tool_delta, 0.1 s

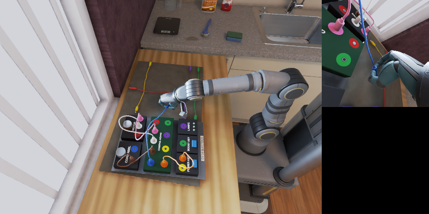R 28 669 515, 8 98 18, -90 0 43, 1, tips 15 29 90, 15 48 92, 6 38 53. Base. Camera 1623, 0 79 61, 100 1 0

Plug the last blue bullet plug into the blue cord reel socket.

R500500500500500500499t501511495i502490494m500499501
